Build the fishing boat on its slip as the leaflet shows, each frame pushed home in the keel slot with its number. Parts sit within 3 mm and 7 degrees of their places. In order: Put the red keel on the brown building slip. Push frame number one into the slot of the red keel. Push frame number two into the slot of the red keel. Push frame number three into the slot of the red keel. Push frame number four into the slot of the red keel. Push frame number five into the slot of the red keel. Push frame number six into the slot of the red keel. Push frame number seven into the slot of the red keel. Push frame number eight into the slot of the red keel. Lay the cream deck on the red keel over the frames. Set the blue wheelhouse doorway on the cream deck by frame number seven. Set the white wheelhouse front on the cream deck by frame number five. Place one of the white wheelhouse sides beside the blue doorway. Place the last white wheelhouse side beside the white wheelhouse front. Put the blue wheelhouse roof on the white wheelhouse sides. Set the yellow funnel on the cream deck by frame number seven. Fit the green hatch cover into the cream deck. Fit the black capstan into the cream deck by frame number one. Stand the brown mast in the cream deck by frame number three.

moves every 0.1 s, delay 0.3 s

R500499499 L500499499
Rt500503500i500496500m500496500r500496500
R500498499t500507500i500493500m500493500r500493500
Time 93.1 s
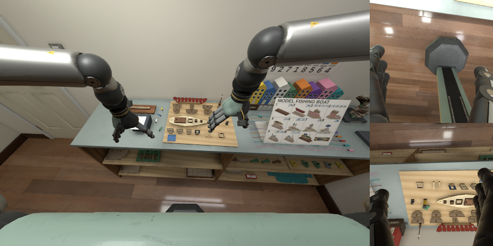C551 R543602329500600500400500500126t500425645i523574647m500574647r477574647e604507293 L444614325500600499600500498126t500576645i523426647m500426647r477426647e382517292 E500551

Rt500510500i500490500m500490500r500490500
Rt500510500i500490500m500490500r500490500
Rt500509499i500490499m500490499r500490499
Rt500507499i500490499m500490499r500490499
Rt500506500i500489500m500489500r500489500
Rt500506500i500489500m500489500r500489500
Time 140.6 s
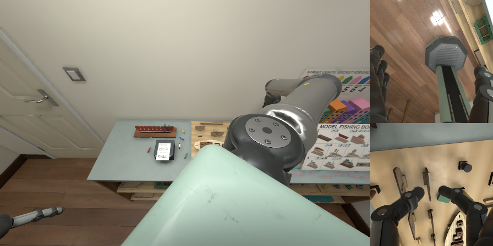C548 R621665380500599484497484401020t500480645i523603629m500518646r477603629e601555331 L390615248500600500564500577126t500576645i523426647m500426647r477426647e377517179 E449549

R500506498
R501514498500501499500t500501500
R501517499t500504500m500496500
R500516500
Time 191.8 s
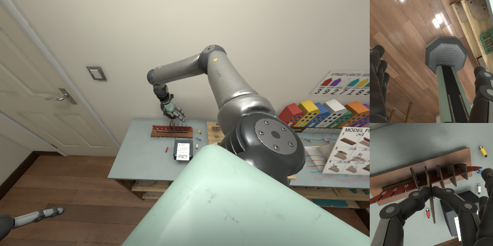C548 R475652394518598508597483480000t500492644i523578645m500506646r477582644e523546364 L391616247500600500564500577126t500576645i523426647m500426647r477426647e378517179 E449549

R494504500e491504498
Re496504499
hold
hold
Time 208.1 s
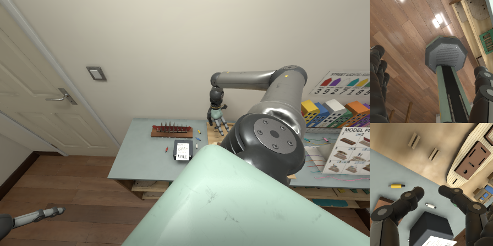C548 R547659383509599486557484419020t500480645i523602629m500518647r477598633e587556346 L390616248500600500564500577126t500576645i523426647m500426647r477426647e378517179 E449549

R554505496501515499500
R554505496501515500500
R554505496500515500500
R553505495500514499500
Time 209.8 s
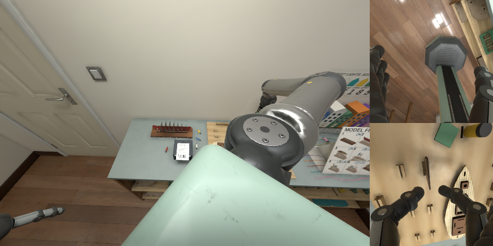C548 R616666379500599483495483402020t500480645i523602629m500518647r477598633e602553330 L390616248500600500564500577126t500576645i523426647m500426647r477426647e377517179 E449549

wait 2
R499506498500501501500
R499514498t500501500m500497500r500504496
R500518499t500505500m500494500
R500517499501501500500
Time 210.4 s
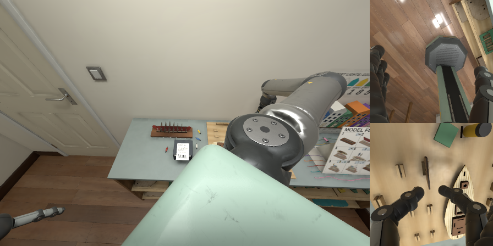C548 R615666379500599483495483402020t500480645i523602629m500518647r477598633e602553330 L390616248500600500564500577126t500576645i523426647m500426647r477426647e377517179 E449549

R500514499t500505500m500494499
R500509498t500505500m500494499
R500504498t500505500m500494500
Rt500505500
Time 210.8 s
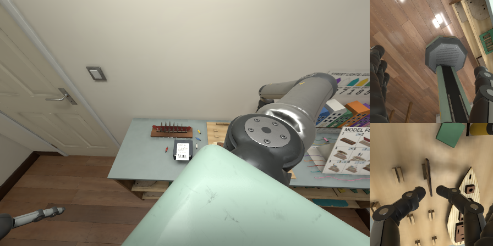C548 R615673379499599483494483402013t500483645i523602629m500514647r477598633e599556333 L390616248500600500564500577126t500576645i523426647m500426647r477426647e377517179 E449549

Rt500505500m500495500
Rt500505500
Rt500504498i500500501m500492496
Rt500511494i500496504m500480489r500502498
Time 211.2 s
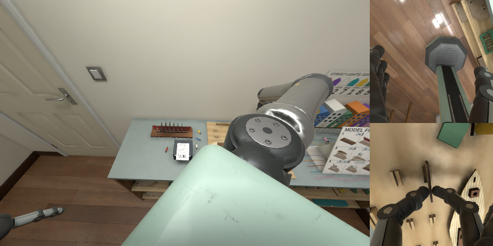C548 R615676379499599484493484402002t500488645i523602629m500508647r477598633e599556334 L390616248500600500564500577126t500576645i523426647m500426647r477426647e377517179 E449549

Rt500519489i500494505m500469480r500499501
Rt500521488i500492506m500468479r500496503
Ri500493505r500495504
R500495499i500493505r500495504
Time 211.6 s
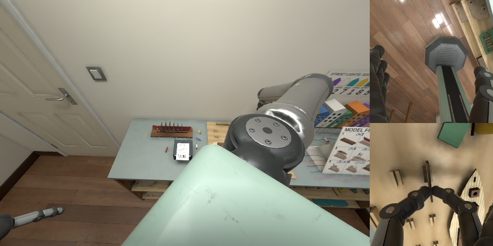C548 R615676379499599484493484402000t500490645i523602629m500506646r477598634e599556334 L390616248500600500564500577126t500576645i523426647m500426647r477426647e377517179 E449549

R500490499i500493504r500495504
R500485498i500493504
R499482498500499500500i500493504
R492481499500498500500i500493504
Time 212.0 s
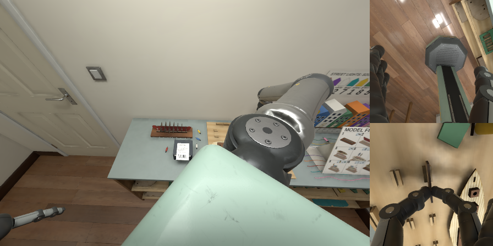C548 R615675379499599484494484402000t500491644i523593637m500505646r477593638e599556333 L390616248500600500564500577126t500576645i523426647m500426647r477426647e377517179 E449549

R483482500500497500500
R473483500500495500500i500493503
R466483501500493500500
R460484501500491500500
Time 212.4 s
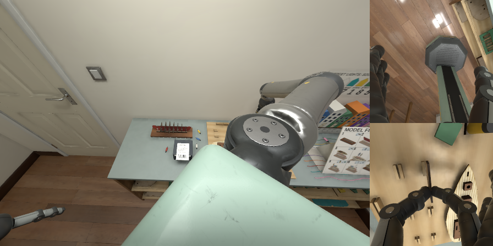C548 R614670379499599484494484401000t500491644i523586641m500505646r477588641e601553330 L390616248500600500564500577126t500576645i523426647m500426647r477426647e377517179 E449549

R455485501499490500500
R452486502499489500500
R450487503500487500500e491495512
R448488502500487500500e487494516
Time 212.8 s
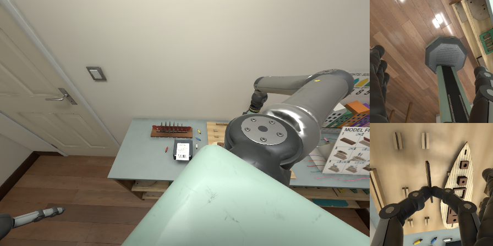C548 R602662380501599484503484401000t500491644i523578644m500505646r477587641e603550328 L390616248500600500564500577126t500576645i523426647m500426647r477426647e377517179 E449549

R447489501500486501500
R447490502500485501500
R446491502499484500500
R446492502500484500500
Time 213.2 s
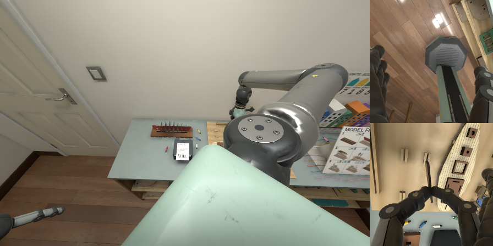C548 R577656381505599484523484404000t500491644i523578644m500505646r477587641e599548333 L390615248500600500564500577126t500576645i523426647m500426647r477426647e377517179 E449549

R446493502500483500500
R447493502500483500500
R447494501500483500500
R456496501500486500500
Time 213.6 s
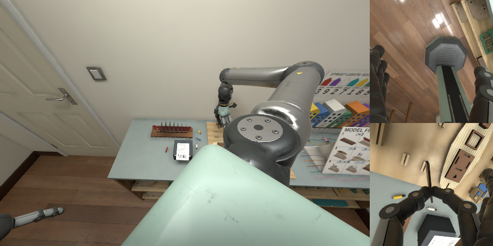C548 R554653383508599486545484412000t500491644i523578644m500505646r477587641e591551342 L390616248500600500564500577126t500576645i523426647m500426647r477426647e377517179 E449549

R465497501500489501500e474503516 Le500500500
R471496501500490501500e477499514
R465495501500488500500e470497516
R456497500500486500500e461497520
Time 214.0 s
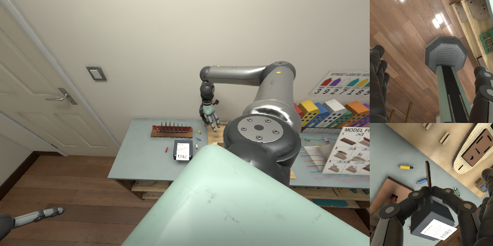C548 R532651384511599488565483426000t500491644i523578644m500505646r477587641e579555352 L390616248500600500564500577126t500576645i523426647m500426647r477426647e378517179 E449549

R447497502500484500500e452493520
R444497502500483500500e447488518
R445498501501484500500e445483514
R447498501501484500500e444483510
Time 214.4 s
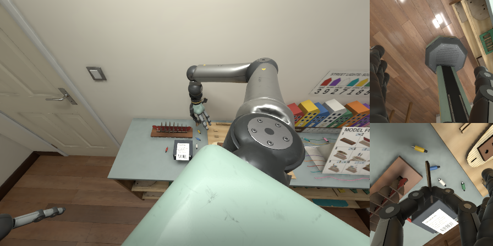C548 R519650385513599489576483437000t500491644i523578644m500505646r477587641e566554358 L390616248500600500564500577126t500576645i523426647m500426647r477426647e377517179 E449549

R448498502500485500500 Le498504501
R447500502500486500500
R447502501500486501500
R449503501500487501500
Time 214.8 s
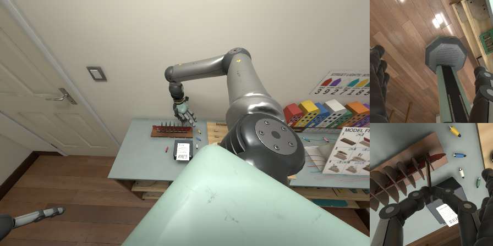C548 R496650386515599493589483457000t500491644i523578644m500505646r477587641e543547364 L391616247500600500564500577126t500576645i523426647m500426647r477426647e378517179 E449549

R452503501501489501500
R457504500501490500500
R462505500500491500500
R468507500500493501500
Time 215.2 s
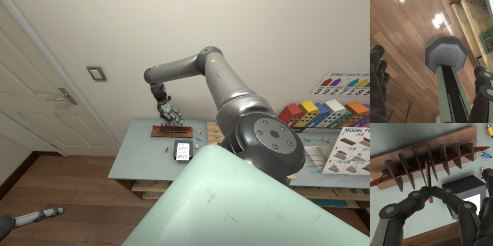C548 R470651387516599496597483480000t500491644i523578644m500505646r477587641e520548364 L391616247500600500564500577126t500576645i523426647m500426647r477426647e378518179 E449549

R477507500501495501500
R486506500
R493503500500499500500
R498500499500499500500
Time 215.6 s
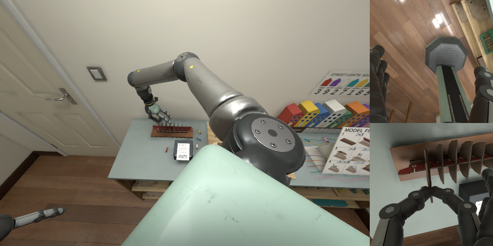C548 R453654388517599498598483493000t500491644i523578644m500505646r477587641e501551359 L391616247500600500564500577126t500576645i523426647m500426647r477426647e378518179 E449549

hold
hold
hold
hold
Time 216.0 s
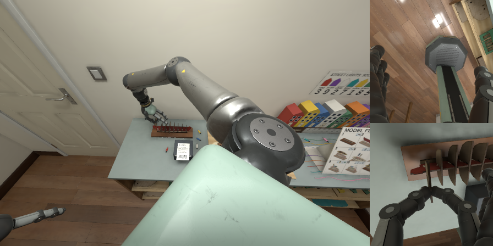C548 R448656388517599498599483496000t500491644i523578644m500505646r477587641e495553357 L391616247500600500564500577126t500576645i523426647m500426647r477426647e378518179 E449549

hold
R502500500
hold
R502499499
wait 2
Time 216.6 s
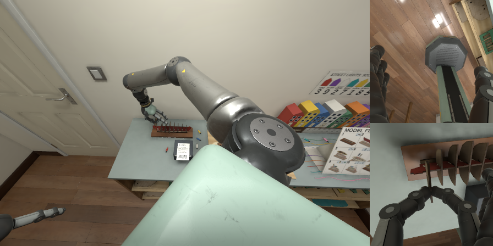C548 R448656388517599499599483496000t500491644i523578644m500505646r477587641e495553357 L391616247501600500564500577126t500576645i523426647m500426647r477426647e378518179 E449549

R503504498501500501500
R503509498501500502500
R502513499500500502500
R502515499
R501519499
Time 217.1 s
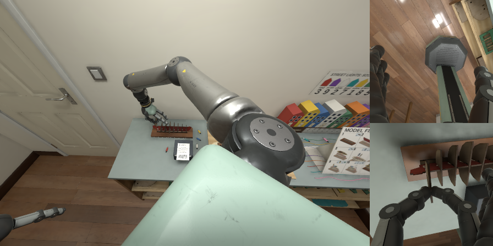C548 R449657388516599499599484496000t500491644i523578644m500505646r477587641e497553357 L391616247501600500564500577126t500576645i523426647m500426647r477426647e378518179 E449549

R501522499
R501520498
R501515499t500515492m500475485r500501499
Rt500505498m500491496
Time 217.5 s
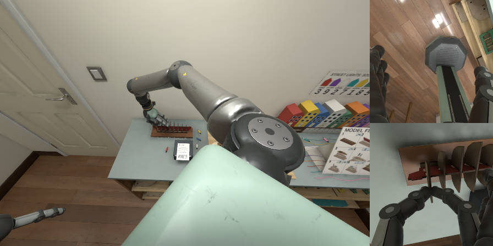C548 R449664388514599499599486496000t500491644i523578644m500505646r477587641e496557357 L391616247500600500564500577126t500576645i523426647m500426647r477426647e378518179 E449549

Rt500499500m500500501r500501500
Rm500501500r500502499
Rt500499500
Rm500500499
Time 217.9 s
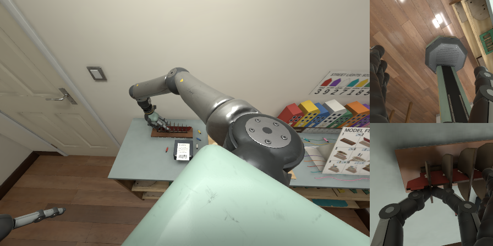C548 R449670388515599499599485496000t500491644i523578644m500506646r477585642e495561356 L391616247501600500564500577126t500576645i523426647m500426647r477426647e378518179 E449549

Rt500497500i500503499m500503499r500502499
Rt500494500i500510495m500507499r500506496
Rt500493500i500513493m500507500
Rt500496500i500514492m500504500r500511492
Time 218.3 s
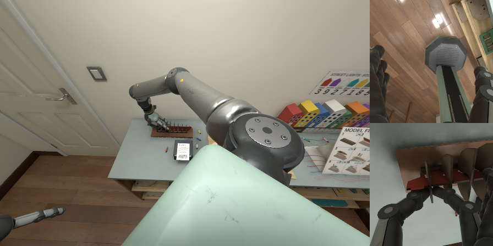C548 R449671388514599499599486496001t500489644i523578644m500508647r477587641e495561356 L391616247501600500564500577126t500576645i523426647m500426647r477426647e378518179 E449549

R501495499t500499501i500512492m500501501r500507495
R501490499i500510493
R501484499t500501500i500508494r500504496
R503480498t500501500r500505495
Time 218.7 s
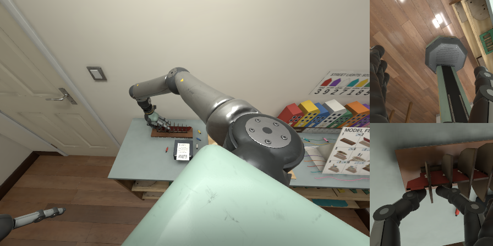C548 R449671388514599499599486496013t500483644i523590638m500514646r477593637e495561356 L391616247501600500564500577126t500576645i523426647m500426647r477426647e378518179 E449549

R511480496500504500500i500503498
R521483494501508500500r500504497
R532487492501511501500
R540490490500514501500e543490514
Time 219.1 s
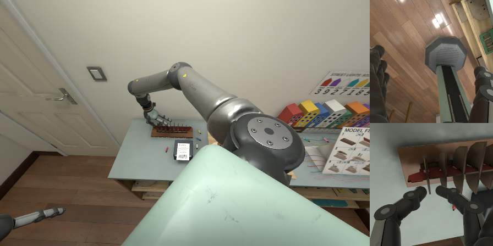C548 R449663388514599499599486495012t500484645i523602630m500514647r477600631e497557357 L391616247501600500564500577126t500576645i523426647m500426647r477426647e378518179 E449549

R546493489500516501500i500502498
R549495488501518501500
R552498487501519501500
R553500486500518501500
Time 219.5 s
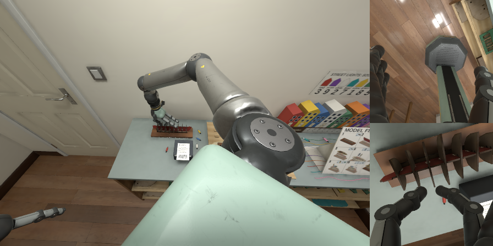C548 R463658384513599498596487477012t500484645i523601631m500514647r477603629e514552363 L391616247501600500564500577126t500576645i523426647m500426647r477426647e378518178 E449549

R554502486500518500500
R553503486501519500500
R552505486501519501500
R553506486501518501500
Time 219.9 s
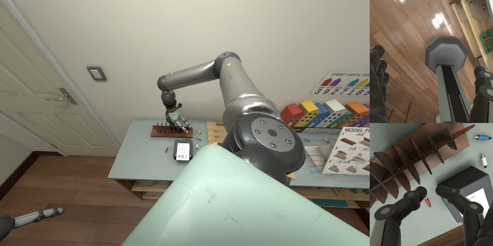C548 R486658379510599496586489451012t500484645i523601631m500514647r477603629e539552365 L391616247501600500564500577126t500576645i523426647m500426647r477426647e378518179 E449549

R553506486501518501500
R553507486501519501500
R552509486500519500500
R551509486500518500500
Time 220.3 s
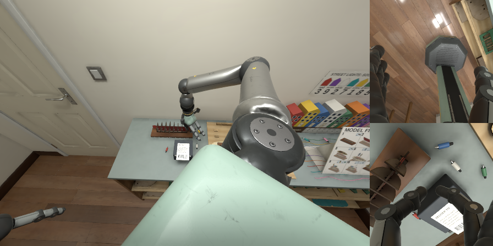C548 R509660374508600496569492428012t500484645i523601631m500514647r477603629e563554360 L391616248501600500564500577126t500576645i523426647m500426647r477426647e377518179 E449549

R551509486501518501500e542503467
R552509486501519501500e541503465
R551510486501518501500e537504463
R552511485501518501500
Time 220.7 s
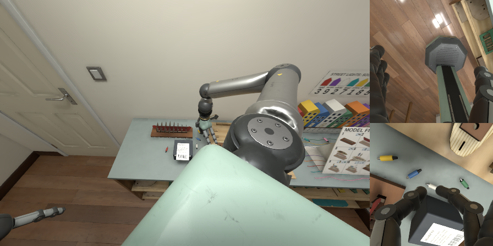C548 R531664368506600495546493412012t500484645i523601631m500514647r477603629e584555348 L390616248501600500564500577126t500576645i523426647m500426647r477426647e377518179 E449549

R549511487502518501500
R548510487501518500500
R542509488501516500500e519501469
R535508490501513501500
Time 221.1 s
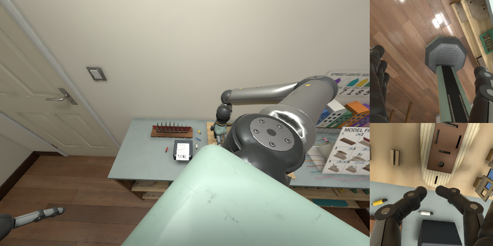C548 R554669363502600495520495402012t500484645i523601631m500514647r477603629e601557332 L390616248500600500564500577126t500576645i523426647m500426647r477426647e377518179 E449549

R525505493501509501500
R516503495501506500500
R507501497
hold
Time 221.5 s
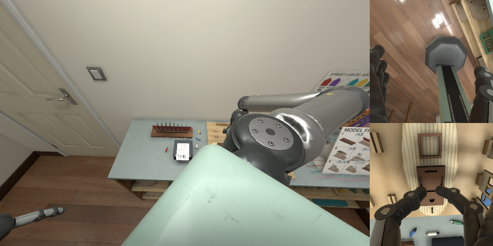C548 R569673359501600496499496400012t500484645i523601631m500514647r477603629e609557318 L390616248500600500564500577126t500576645i523426647m500426647r477426647e377518179 E449549

R500499499
hold
hold
hold
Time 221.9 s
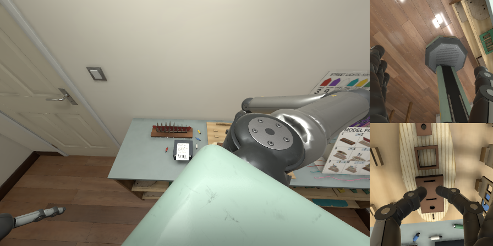C548 R574674358500600497494497400012t500484645i523601631m500514647r477603629e611556315 L390616248500600500564500577126t500576645i523426647m500426647r477426647e377518179 E449549

hold
R499499499
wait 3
Rt500498501i500502498m500502501r500499501
Rt500485505i500496503m500515504r500493506
Rt500464506i500487509m500535505r500483512
Rt500448501i500479513m500541503r500476515
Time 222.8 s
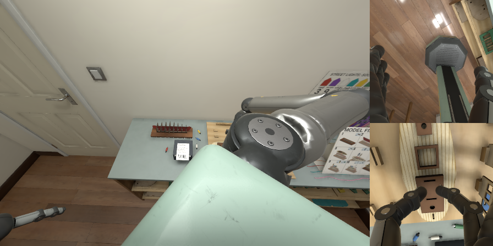C548 R573674358501600497494497400012t500484645i523601631m500514647r477603629e611556315 L390616248500600500564500577126t500576645i523426647m500426647r477426647e377518179 E449549

Rt500453496i500485509m500538498
Rm500529494r500486506
Rt500483495i500500499m500519495r500493503
Rt500492497
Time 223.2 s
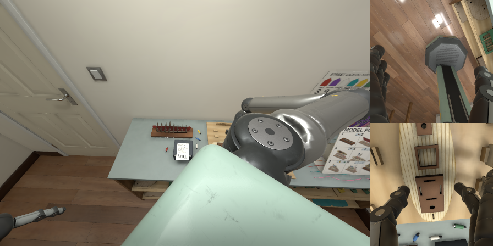C548 R573674358500600497494497400083t500448651i523581645m500549652r477584642e611556315 L390616248500600500564500577126t500576645i523426647m500426647r477426647e377518179 E449549

Ri500504497
R500502499t500502499i500497498m500498499r500496500
R500510498t500504499i500496498m500496499r500494500
R500516498m500496500
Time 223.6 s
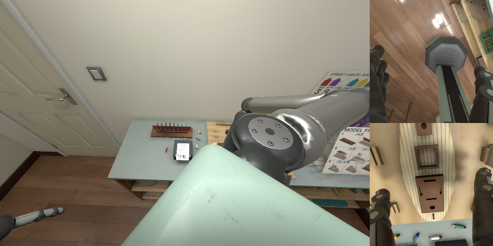C548 R573674358500600497494497400126t500425646i523573649m500573647r477575646e611556315 L390616248500600500564500577126t500576645i523426647m500426647r477426647e377518179 E449549

R500517499t500503499m500496500r500495500
R500515499t500504500i500498499m500495500r500495500e496506507
R500512499500500501500i500496500r500495500e496507506
R500508499t500504500i500496500m500496500r500495500e497503505
